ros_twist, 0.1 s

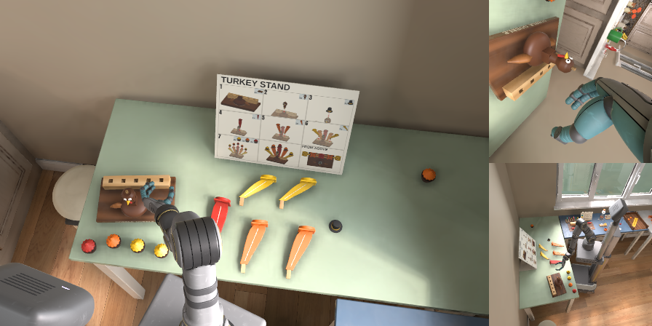R 376 322 179, 87 23 -44, -29 96 -6, 43, tips 13 12 104, 18 67 105, 3 67 105. Base. Camera -3 -155 1474, 38 21 -90, 43 -90 -2

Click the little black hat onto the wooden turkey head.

twist: {linear: {x: 0.099, y: -0.085, z: -0.023}, angular: {x: 0.31, y: 0.33, z: -0.35}}
gripper: {position: 0.043}
thumb: {thumb_x: 0.000, thumb_y: 0.000, thumb_z: 0.000}
index: {index_x: 0.000, index_y: 0.000, index_z: 0.000}
middle: {middle_x: 0.000, middle_y: 0.000, middle_z: 0.000}
cmd_vel: {linear: {x: 0.000, y: 0.000}, angular: {z: 0.00}}
